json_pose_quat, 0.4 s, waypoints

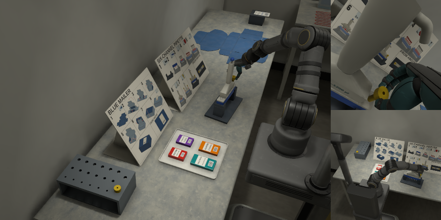R 361 -368 149, -2 1 -100, 94 -33 -2, 16, tips 10 25 104, 20 53 105, 5 53 105. Base. Camera 172 975 991, 30 -72 -63, -92 -39 2
{"arm": {"position": [0.361, -0.368, 0.149], "rotation": [0.009, -0.817, -0.577, 0.005], "gripper": 0.016, "thumb": [0.010, 0.025, 0.104], "index": [0.020, 0.053, 0.105], "middle": [0.005, 0.053, 0.105]}, "base": [0.000, 0.000, 0.000]}

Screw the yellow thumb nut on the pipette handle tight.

{"arm": {"position": [0.362, -0.368, 0.151], "rotation": [0.001, -0.885, -0.465, 0.004], "gripper": 0.003, "thumb": [0.010, 0.024, 0.104], "index": [0.019, 0.053, 0.105], "middle": [0.005, 0.052, 0.105]}}
